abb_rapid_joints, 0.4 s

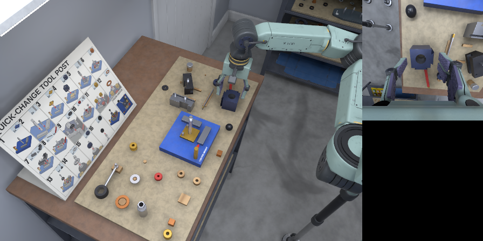R joints 86 106 -77 113 -70 95 -69, 613 -187 87, 0 1 -100, 99 16 1, 73. Torso joints 584. Base. Camera 421 551 906, 28 -53 -80, -87 -48 1
MoveAbsJ [85.6,106.1,-77.1,113.3,-70.0,94.6,-68.9], vmax, fine, tool0;
g_MoveTo 72.6;
Set_torso [584.3];
Set_base [0.0,0.0,0.0];

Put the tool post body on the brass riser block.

MoveAbsJ [85.8,105.9,-77.3,113.7,-70.4,94.4,-68.9], vmax, fine, tool0;
